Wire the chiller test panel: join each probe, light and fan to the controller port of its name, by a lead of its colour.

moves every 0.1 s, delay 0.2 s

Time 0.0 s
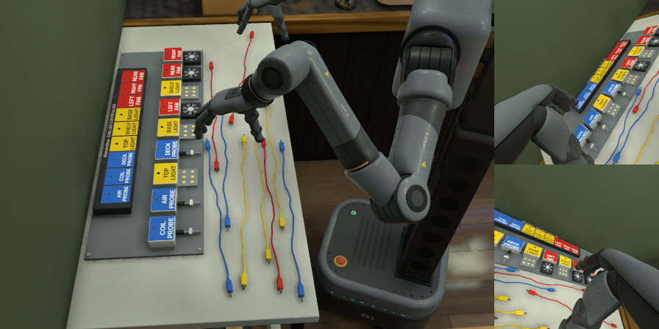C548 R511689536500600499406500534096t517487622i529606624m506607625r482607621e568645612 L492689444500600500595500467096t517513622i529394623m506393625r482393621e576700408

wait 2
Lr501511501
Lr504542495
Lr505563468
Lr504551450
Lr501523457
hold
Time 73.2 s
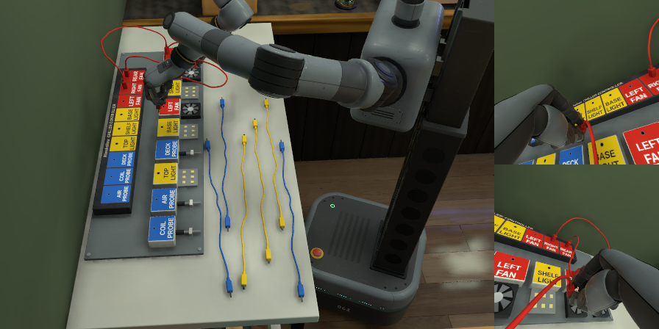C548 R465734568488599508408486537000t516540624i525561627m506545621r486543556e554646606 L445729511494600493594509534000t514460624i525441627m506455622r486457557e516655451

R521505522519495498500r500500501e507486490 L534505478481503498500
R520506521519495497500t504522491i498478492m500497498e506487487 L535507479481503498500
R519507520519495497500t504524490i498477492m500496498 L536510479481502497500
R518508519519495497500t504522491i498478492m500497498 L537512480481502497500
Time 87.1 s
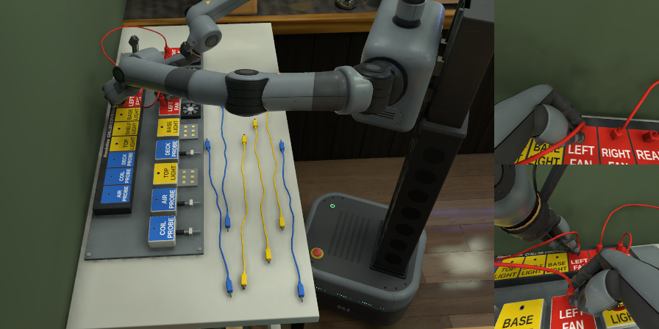C548 R440746540486582444408510537000t515540623i525560627m506545621r486544556e540679606 L408747539495582557587476542000t514461625i524442627m506455622r486457556e500682468

R500507498 L499505501
R501509498 L499508501
R501512499 L500511500
R501514499 L500513500
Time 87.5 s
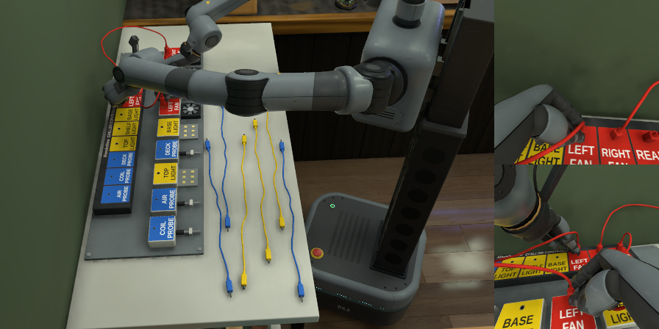C548 R440746540486582444408510537000t515540623i525560627m506545621r486544556e540679606 L408747539495582557588476542000t513461625i524442627m506455622r486457556e500683468

R501516499 L500515500
R502519498501504498500 L501517501499496498500e499498506
R503521498501510498500 L501517501499490498500
R502513496500514499500 L503517501499487498500
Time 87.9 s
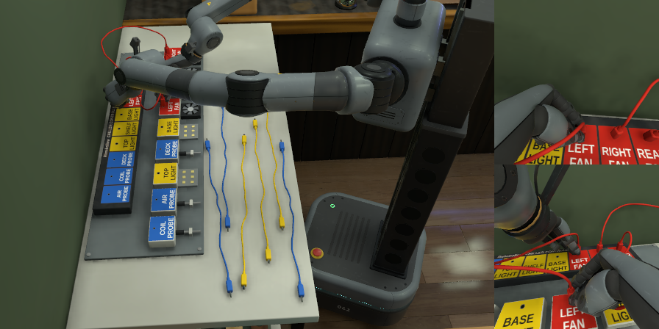C548 R440747540485581444408509538000t515540623i525560627m506545621r486544556e539679605 L409749539494582557587477543000t513461625i524442627m506455622r486457556e500682468

R503509497500515498500 L504517502499485498500
R501506497501511498500 L502513502498489498500
R501502498 L501509501498495498500
R500498498 L501505501
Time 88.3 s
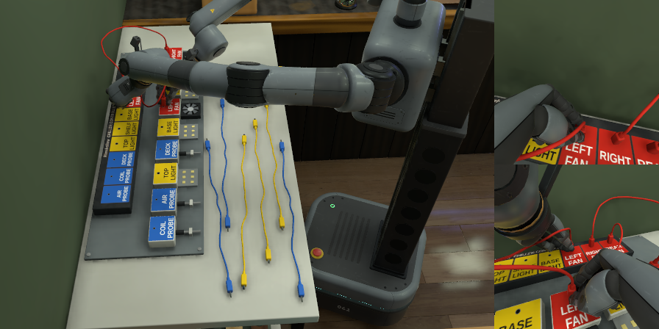C548 R441750540475581447417510555000t515541623i525561627m506545621r486544556e539671597 L409749539482581555578477559000t513461624i524442627m506455622r486457556e500678472

R500494498 L501501501
R501493499 L501499500
R501493499 L501498500
Rt508538479i497470487m500488493
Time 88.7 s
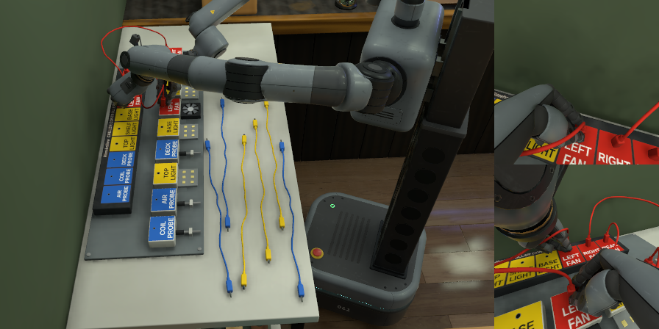C548 R441748539475582449418510556000t515540623i525560627m506545621r486544556e540669597 L409748539483582554576476561000t513461624i524442627m506455622r486457556e500677472

Rt506531485i498473489m500492495r500500499
Rt505525490i498477492m500495497
Rt504521492i498479493m500496498
hold
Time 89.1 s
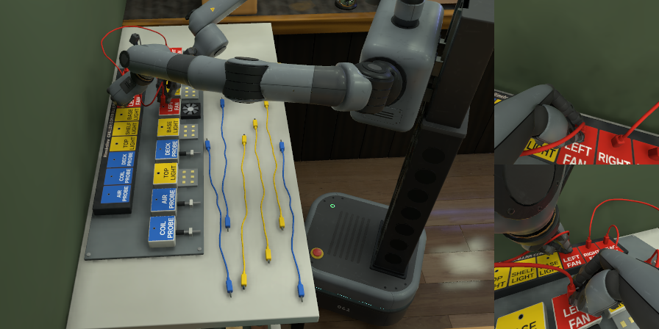C548 R441747539475582448418510556000t515540623i525560627m506545621r486544556e540669597 L409748539483583554576476561000t513461624i524442627m506455622r486457556e500677472

hold
hold
R500499500
R501496500t504523491r500500501 L501500500
R501493500
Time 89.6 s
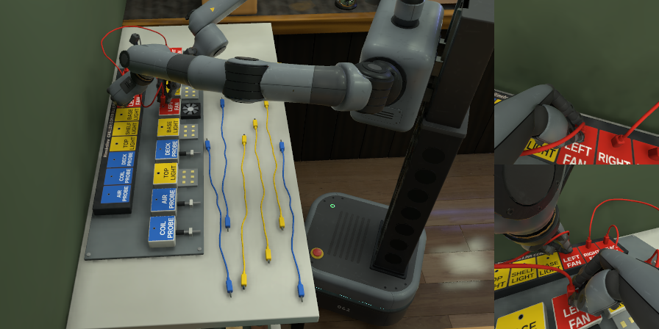C548 R441747539475582448418510556000t515539624i525560627m506545622r486543555e540669597 L409748539483583554576476561000t513461624i524442627m506455622r486457556e500677472

R501491500 Lt510455475i497531486m500514491
R501492500 Lt508461480i498528488m500511493
R500493500 Lt508462482i498527489m500510494
R500495500 Lt508461481m500510493
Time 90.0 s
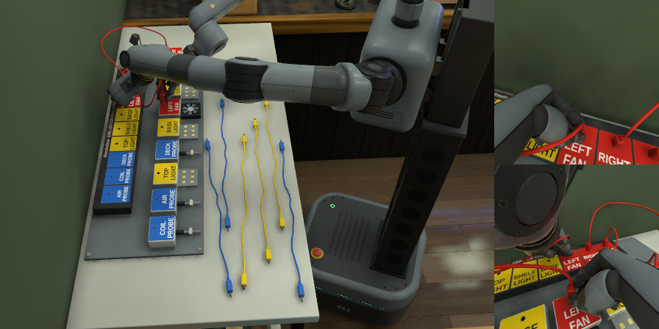C548 R441744539475582448418510556000t515539624i525560627m506545622r486543556e540668598 L409748539483582554576476561000t513461624i524441627m506455622r486457556e500677472

hold
R501499500 Lt508462481
Lt507469487i498524491m500507496r500499499
Lt506474490i498521493m500505498
Lt506472489i498522492m500506497
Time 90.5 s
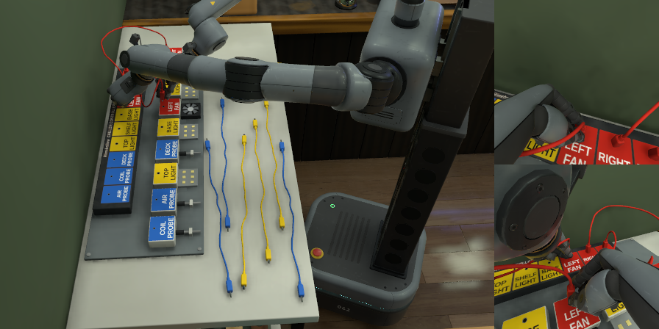C548 R441743539475582448418510556000t515539624i525560627m506545622r486543556e541667598 L409748539483582554576476561000t513461625i524441627m506454622r486457556e500677472

L500499500t506470488i498523492m500507496r500500501
L500498501
L500496501500501500500
L499495500500503500500
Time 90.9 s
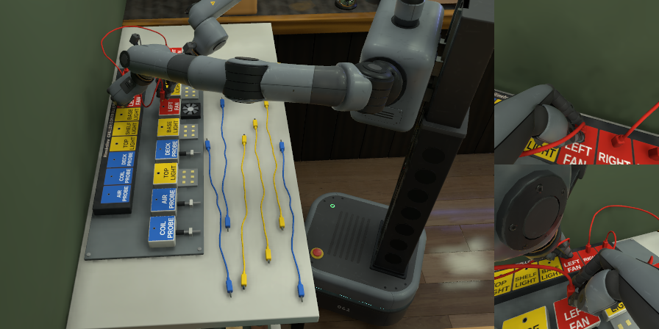C548 R441743539475582448418510556000t515539624i525560627m506545622r486543556e541667598 L409748539483583554576476561000t514462625i524441627m506454622r486457556e500677472

L499493500500506500500t507465484i498525490m500509494
L499492499500509500500t508460480i498528489m500511493
L499491499501510501500t509456476i497531487m500513491
L499491499501510501500t511452472i497533485m500515490
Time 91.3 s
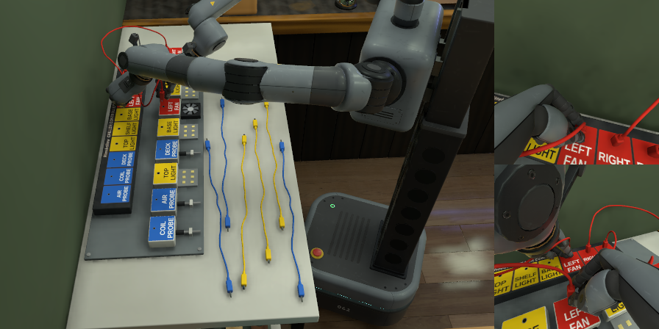C548 R441743539475582448418510556000t515539624i525560627m506545622r486543556e541667598 L409748539487583554579476556000t514462625i524441627m506455622r486457556e500678471

L499490499501509501500t512448467i497535483m500517488
L500495498500507500500t512449467
L500490499t510454474i497531486m500514491r500500499
L500485500t509458478i498528488m500512492
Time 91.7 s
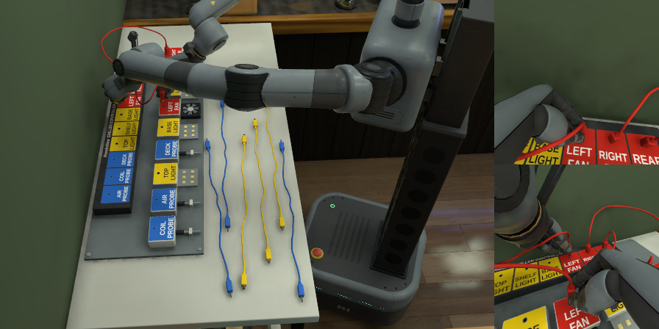C548 R441742539475582448418510556000t515539624i525560627m506545622r486543556e541667598 L408744539494582556587476544000t513461625i524442627m506455622r486457556e500680468

L501488501
L501495500
hold
hold
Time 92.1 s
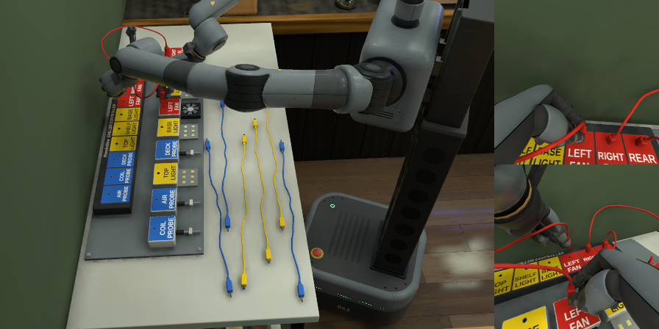C548 R441743539475582448418510556000t515539624i525560627m506545622r486543556e541667598 L408739539495582557587476542000t513461625i524442627m506455622r486457555e500678467

hold
hold
R504495505503499500500 L508495496496501500500
R508492510508498499500 L515491491492502500500
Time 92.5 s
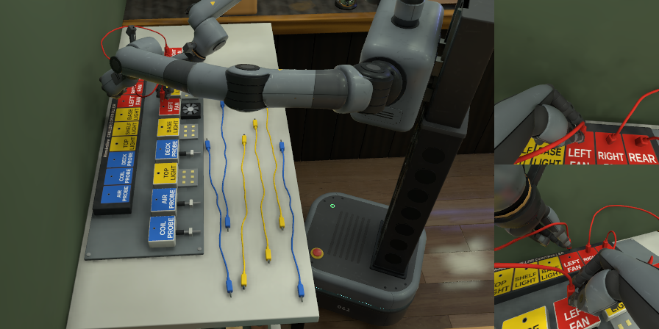C548 R441743539475582448418510556000t515539624i525560627m506545622r486543556e541667598 L408740539495582557587476542000t513461625i524442627m506455622r486457555e500678467

R513488515512497498500 L523487486488503500500t510456476i497530487m500513491r500500501
R516487517514496498500e510477501 L529487483485503500500
R517487520516495498500 L532487481483503500500
R519488521518495497500 L534488480482504499500t511452472i497533485m500515490
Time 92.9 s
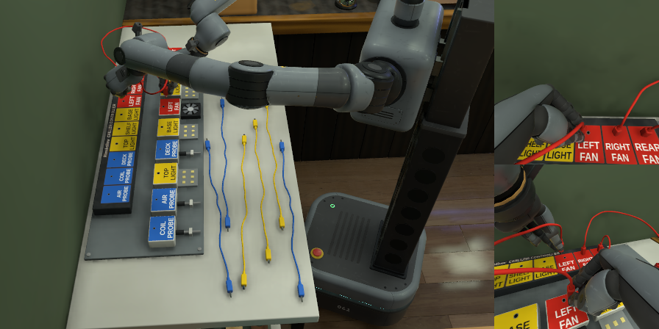C548 R445739544478588459416505555000t515539624i525560627m506545622r486543556e544660599 L415736534497589546589481542000t513461625i524442627m506455622r486457556e504670462

R520490522518495497500 L534489479482504499500t512449467i497535483m500517488e513477489
R520492522518495497500t505527488i498476491m500494496 L534491478482504499500t513447465i497536482m500518487e513478490
R520494523518495497500t505526489i498477492 L535493477481504499500
R520496523519495498500t504523491i498479493m500496498 L535496477481504499500
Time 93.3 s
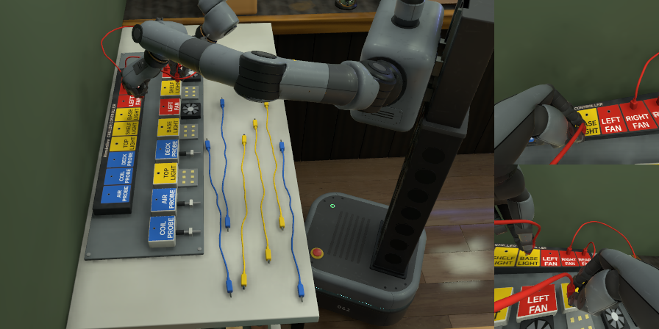C548 R453735554483597481412494548000t515539624i525560627m506545622r486543556e549650600 L430731525499598522591492541000t513461625i524442627m506455622r486457556e509660457

R521498523519495498500 L534498477481504499500
R522499523518495497500t505527488i498476491m500494496 L534499477481504499500
R522501524518495497500t505526489m500494497 L534501476481504499500
R521503524518495497500t504523491i498479493m500496498 L534502477481504499500
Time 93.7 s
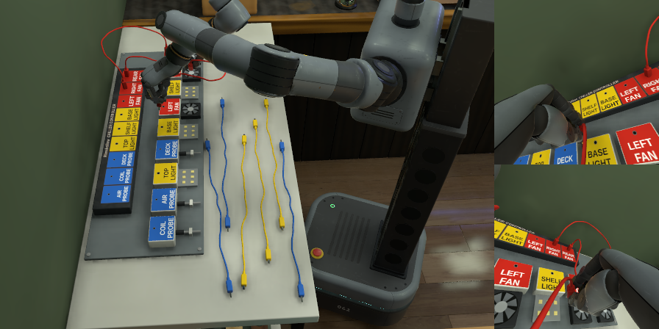C548 R462734565487599507409485538000t515539624i525560627m506545622r486544556e554643598 L444729514501600495593501537000t513461625i524442627m506455622r486457556e514655453

R521504524518495497500 L534504476481503499500
R521506523518495497500 L534506477481503499500e507491498
R521507522519495497500 L534509477481504499500e505492501
R520509522519495497500 L535511478482504499500
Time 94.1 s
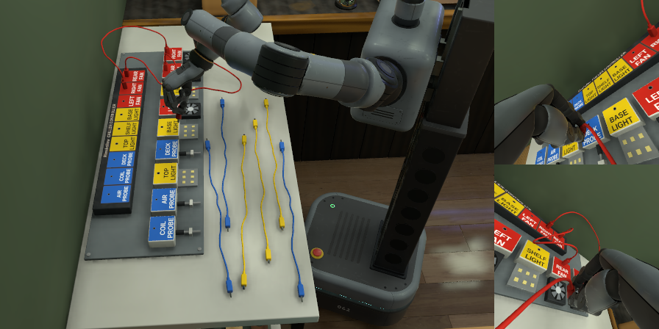C548 R471735577489594532406480527000t515539624i525560627m506545622r486544556e558638596 L459730503501595469595509530000t513461625i524442627m506455622r486457556e518652450

R519510521518495498500e499500495 L536514480482503499500
R517512519518495498500 L537516481481503499500
R516515518518495497500t504526489i498478492m500495497 L538519484481504499500
R514516516518495497500t504524491i498479493m500496498 L538523485482504499500
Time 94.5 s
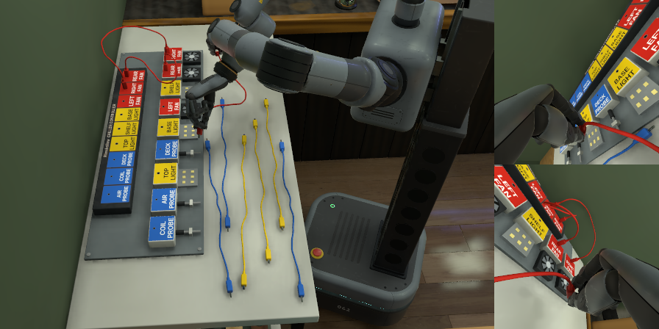C548 R480738587489582555403478513000t515539624i525560627m506545622r486544556e558637592 L474735493499584445597515521000t513461625i524442627m506455622r486457556e518651452

R512517512516496498500 L534525487484503499500
R510519510514497498500 L528524489486502499500
R506519507511497499500i498480493 L518522494490501499500
R504517503507498499500 L510518498493501499500
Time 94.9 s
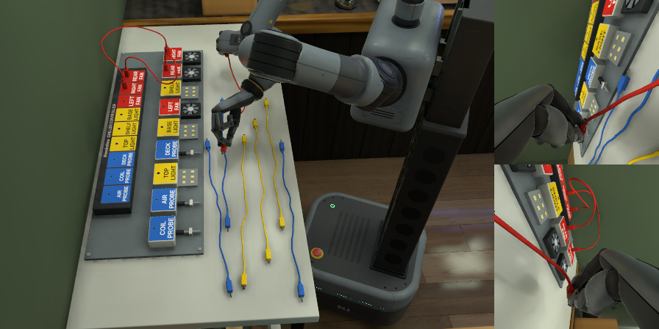C548 R485744593487568572402479502000t515538624i525559627m506544622r486544556e555640586 L488742487496569428598518512000t513461625i524442627m506455622r486457556e513652460

R502510500 L505511499
R501503500501500500500 Lt511452471i497533484m500516489
Lt510458477i498529487m500513492r500500499
Lt510459478m500512492
